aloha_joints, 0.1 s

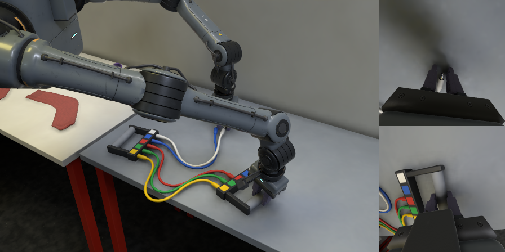R joints 76 2 -122 35 -50 32 91, 598 -77 822, -9 29 -95, 68 -68 -27, 27. L joints 76 39 -111 83 -61 -11 31, 486 289 814, 2 7 -100, 97 -23 0, 25. Torso joints 488. Base. Camera 496 -876 1589, -10 83 -55, 100 9 -4
[1.321, 0.683, -1.943, 1.448, -1.059, -0.195, 0.540, 0.27, 1.319, 0.041, -2.132, 0.612, -0.867, 0.561, 1.594, 0.29, 0.488, 0.000, 0.000, 0.000]

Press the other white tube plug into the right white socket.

[1.318, 0.662, -1.937, 1.440, -1.066, -0.196, 0.553, 0.27, 1.318, 0.041, -2.131, 0.611, -0.868, 0.566, 1.595, 0.00, 0.488, 0.000, 0.000, 0.000]
